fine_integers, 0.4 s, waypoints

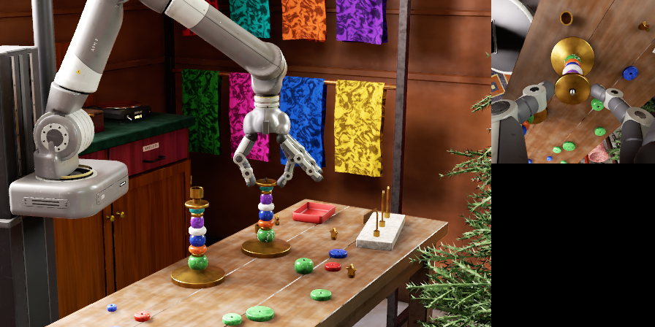R 537 110 186, 0 0 -100, 99 17 0, 51, tips 0 -39 176, 30 125 157, 0 35 179, -30 124 158. Camera 934 -1740 669, -23 95 -23, 97 24 0
53683,11039,18644,20197,24042,26,5080,0,-3879,17595,3034,12463,15675,0,3531,17872,-3034,12380,15787

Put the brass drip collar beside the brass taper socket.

53688,11034,18644,20197,24041,26,3335,0,-2778,17300,3034,11565,16350,0,1781,17326,-3034,11483,16471
